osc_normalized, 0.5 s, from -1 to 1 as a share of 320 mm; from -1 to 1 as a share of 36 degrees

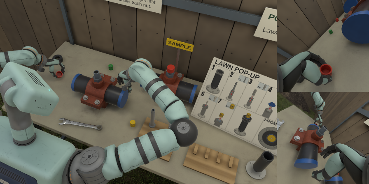R 522 -141 157, 0 0 -100, 50 86 0, 50, tips 12 8 104, 20 71 105, 6 71 105. L 556 272 35, -5 -16 -99, -96 29 0, 28, tips 13 -17 105, 20 -57 105, 5 -58 105. Base. Camera -129 -495 1018, 58 26 -77, 40 -92 -1

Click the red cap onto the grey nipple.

[0.000, 0.000, 0.000, 0.000, 0.000, 0.000, -0.25, 0.000, 0.000, 0.000, 0.000, 0.000, 0.000, 0.000, 0.000, 0.000, 0.000, -0.006, 0.000, 0.749, -0.227, -0.001, 0.68, 0.000, 0.000, 0.000, 0.000, 0.000, 0.000, 0.000, 0.000, 0.000, 0.000, 0.000, 0.000]
